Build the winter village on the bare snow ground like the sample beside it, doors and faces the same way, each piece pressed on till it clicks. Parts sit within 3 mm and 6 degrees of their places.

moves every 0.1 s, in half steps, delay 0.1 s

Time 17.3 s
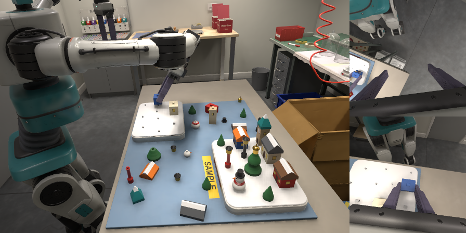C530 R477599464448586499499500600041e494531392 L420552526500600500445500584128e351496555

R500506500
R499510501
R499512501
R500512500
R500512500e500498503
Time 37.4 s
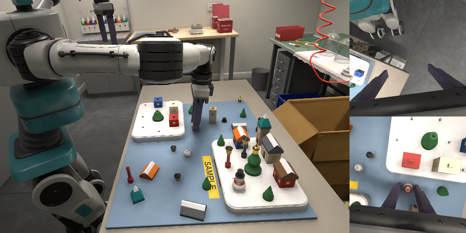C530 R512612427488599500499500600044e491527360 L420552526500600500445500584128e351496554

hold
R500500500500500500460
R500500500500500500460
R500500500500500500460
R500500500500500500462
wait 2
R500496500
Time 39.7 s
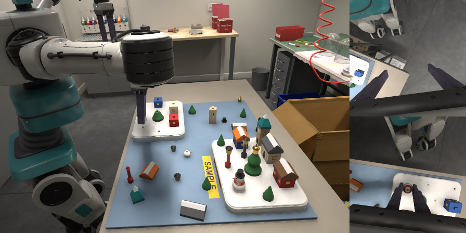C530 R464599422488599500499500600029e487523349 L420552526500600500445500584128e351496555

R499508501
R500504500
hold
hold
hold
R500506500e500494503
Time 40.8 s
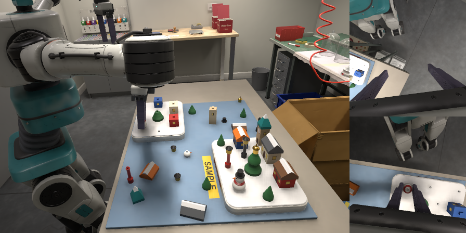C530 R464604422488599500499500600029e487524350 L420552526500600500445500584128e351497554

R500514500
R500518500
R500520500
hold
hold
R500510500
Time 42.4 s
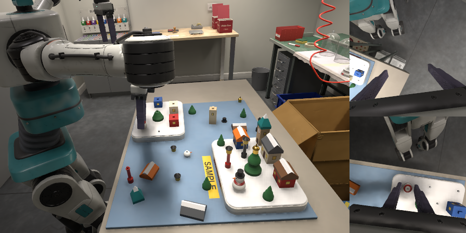C530 R464601422488599500499500600040e487524349 L420552526500600500445500584128e351497554

R535452451500500497496
R550468432
R560486422498500496500
R564496417498500496500
R562498416498500496500
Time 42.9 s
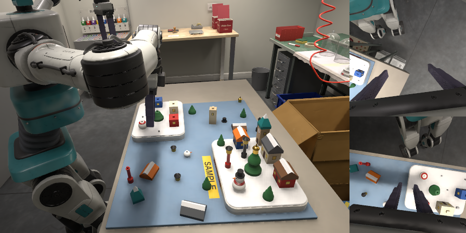C530 R476592406490600501499499600036e477524333 L420552526500600500445500584128e351497554

R562500416498500496500
R564500417498500493500
R564502417
R564502415498500496500
R564504417498500493500
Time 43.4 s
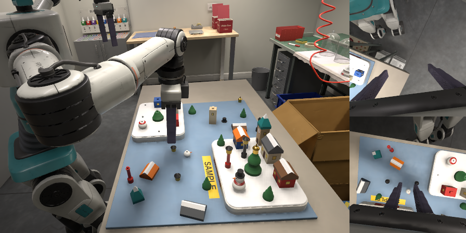C530 R495592380494600501499499600036e458529317 L420552526500600500445500584128e351497554

R563506419e470514483
R561512420498500496500e478514491
R557516425498500496500e483510492
R546522439500500494500
R535528454498500496500
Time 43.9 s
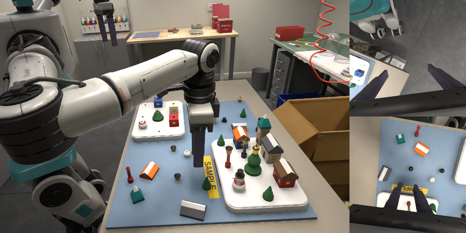C530 R511596359498600501499499600036e452532313 L420552526500600500445500584128e351497554

R522526474
R511522491498500496500
R503512497
hold
R500500500
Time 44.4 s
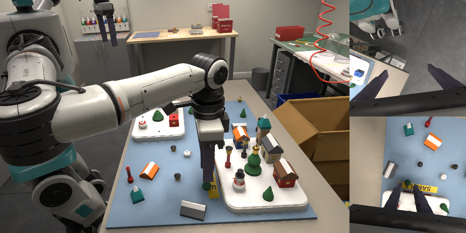C530 R514601356500600500499500600036e452532313 L420552526500600500445500584128e351497554

hold
R500502500
R500514500
R501530501
R501542501
R500546500
R500536500
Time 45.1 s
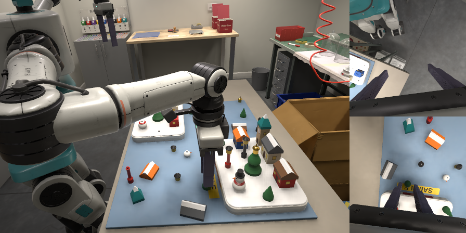C530 R514608356500600500499500600036e453532314 L420552526500600500445500584128e351497554

R499524499
R500510500
hold
R500500500
R500500500501500501464
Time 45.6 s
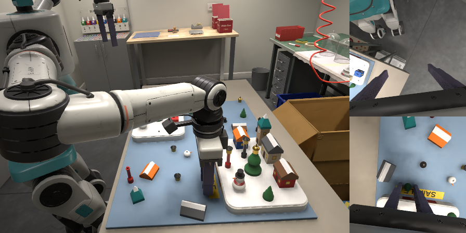C530 R514612356500600500499500600036e453531314 L420552526500600500445500584128e351497554

hold
hold
hold
hold
hold
R499488501
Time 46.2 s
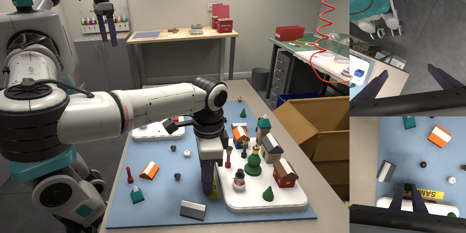C530 R514612356500600501499499600022e453531314 L420552526500600500445500584128e351497554

R499466504
R489444520
R479432546
R468436566
R462450582499500501500
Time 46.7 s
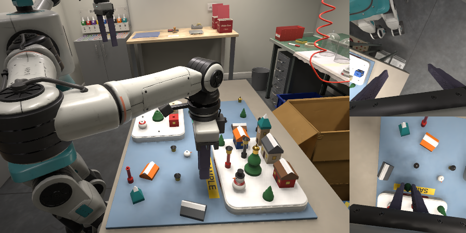C530 R511599363500600501499499600022e454531314 L420552526500600500445500584128e351497554

R458464589
R456476593
R455484595
R455488595
R453492596e557478548 Le500498500
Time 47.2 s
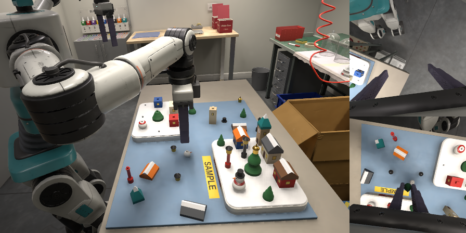C530 R499591388500600499499501600022e466528323 L420552526500600500445500584128e351497554

R453496596e558474555
R455498598e560474565
R453500596e559476575
R455500598
R455500598
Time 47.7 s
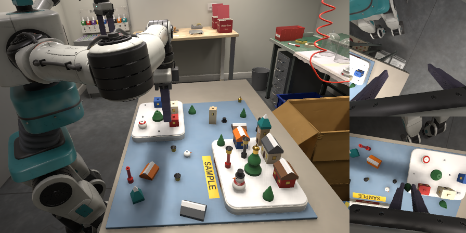C530 R486590414500600499499501600022e483521343 L420552526500600500445500584128e351497554

R453502596
R455504595e537482604
R456506596e530486605
R456508596e522490608
R453512596e513496611
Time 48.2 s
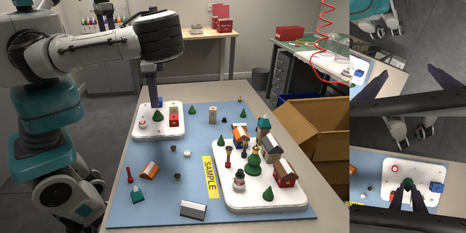C530 R474592441500600499499501600022e493517373 L420552526500600500445500584128e351497554

R453518593e505502609
R460524586e497510599
R467532570e494514579
R479534549
R488530524
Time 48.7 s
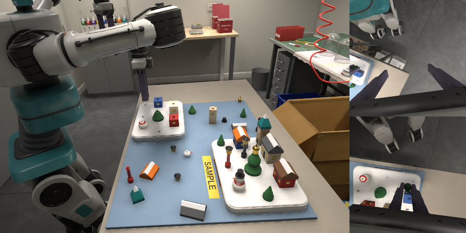C530 R463597463500600499499501600022e493518395 L420552526500600500445500584128e351497554

R497520509
R500510503
hold
hold
hold
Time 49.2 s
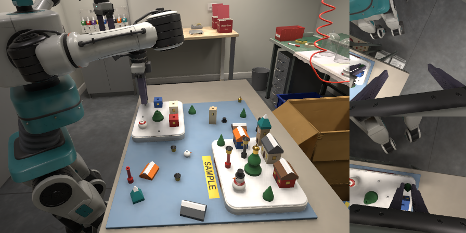C530 R462602466500600500499500600022e493521399 L420552526500600500445500584128e351497554

R500504500
R500510500
R500512500
R500512500
R500512500
R500512500
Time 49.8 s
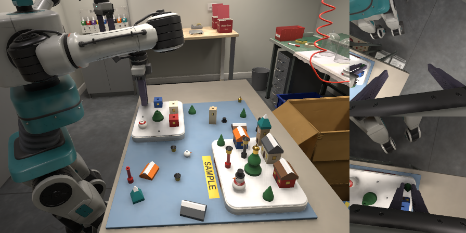C530 R462604466500600500499500600022e493522399 L420552526500600500445500584128e351497554

R500512500
R500512500
R500516500
R500520500
hold
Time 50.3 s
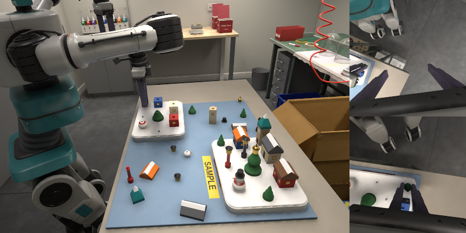C530 R462606466500600500499500600022e493523399 L419552526500600500445500584128e351497554

hold
R500510500
R500502500500500500510
R500500500
hold
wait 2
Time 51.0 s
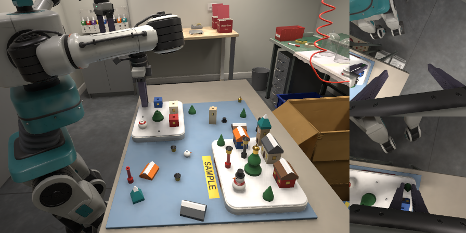C530 R462606466500600500499500600031e493523399 L420552526500600500445500584128e351497554

hold
R500496500
R500476500
R504456498
R520442494
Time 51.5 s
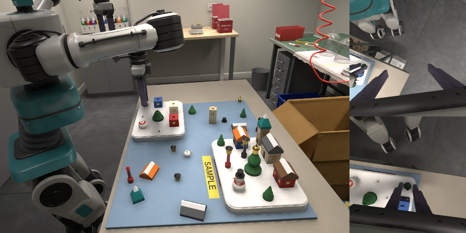C530 R462601466500600500499500600032e493520398 L420552526500600500445500584128e351497554

R539442490500500497504
R569462485498500496500
R591484479500500494500
R601496477500500494500
R603498476498500493500e502496466
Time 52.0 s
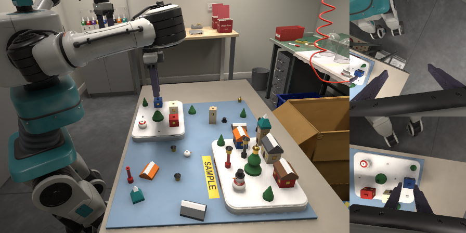C530 R482592461504600501499499600036e494517388 L420552526500600500445500584128e351497554

R601500474500500492500
R601500477500500492500
R601502477500500492500
R601500477500500492500
R601500477
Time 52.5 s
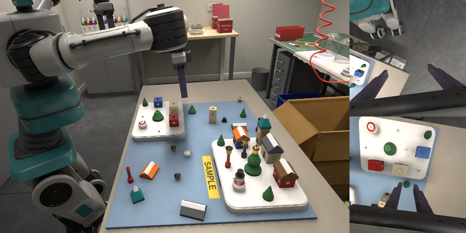C530 R510592455510599500499500600036e494518380 L420552526500600500445500584128e351497554

R601500477501500493500
R601500477500500492500
R601502477500500492500
R601504477500500492500
R600508476500500492500
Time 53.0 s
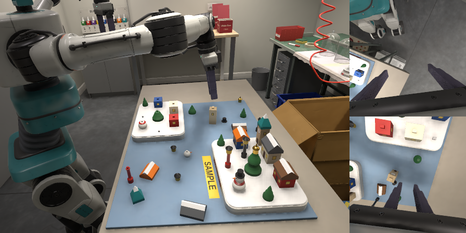C530 R538592448516599500499500600036e494520381 L420552526500600500445500584128e351497554

R597512479501500493500
R590516483501500493500
R575520485500500492500
R556524490
R534524493500500494500
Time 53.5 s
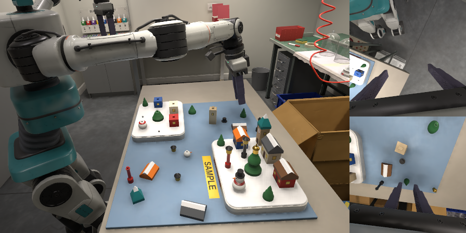C530 R559597443520598500499500600036e495524387 L420552526500600500445500584128e351497554

R516520498
R506512500
hold
hold
hold
R500514500
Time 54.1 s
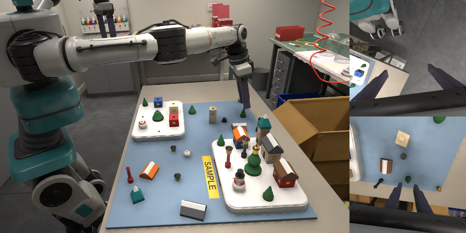C530 R562600442522597500499500600036e495527389 L420552526500600500445500584128e351497554

R500530500
R500542500
R500544500
R500536500
R501524501
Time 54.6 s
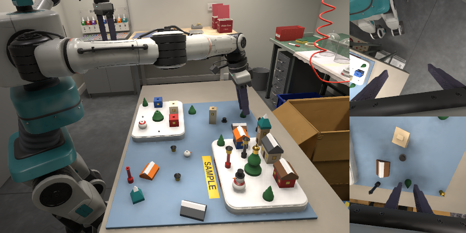C530 R562609442522597500499500600036e495531390 L420552526500600500445500584128e351497554

R500512500
hold
hold
R500498500500500500464
hold
R500500500
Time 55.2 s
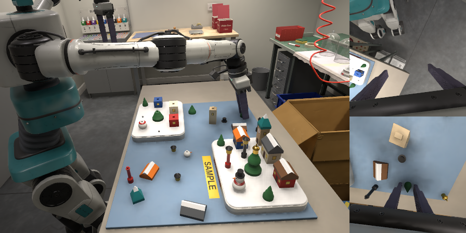C530 R562611442522597500499500600036e494532390 L420552526500600500445500584128e351497554

hold
hold
hold
R500496500
R499476499500502500500
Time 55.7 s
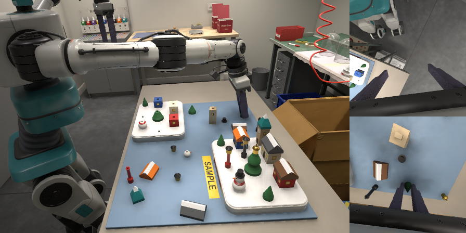C530 R562611442522597500499500600022e494532390 L420552526500600500445500584128e351497554

R491452497501506499500
R470432488500508500500e503454462
R447424480500510500500
R424436473500510503500
R410454467500510503500
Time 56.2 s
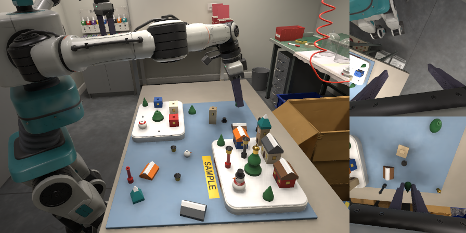C530 R551594439523597499506500600022e494521377 L420552526500600500445500584128e351497554

R401472465500512503500
R398484462499512501500
R397492464497512503500
R397498464499512504500e484492450
R397500464500510503500e483494451
